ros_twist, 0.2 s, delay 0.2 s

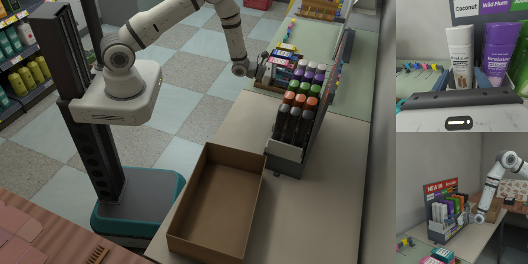R 732 164 184, 98 -12 -17, -12 -99 1, 60. Base. Camera 456 -936 937, -8 70 -71, 99 11 -1

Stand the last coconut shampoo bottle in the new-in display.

twist: {linear: {x: -0.186, y: 0.055, z: 0.061}, angular: {x: 0.00, y: 0.00, z: 0.00}}
gripper: {position: 0.060}
cmd_vel: {linear: {x: 0.000, y: 0.000}, angular: {z: 0.00}}
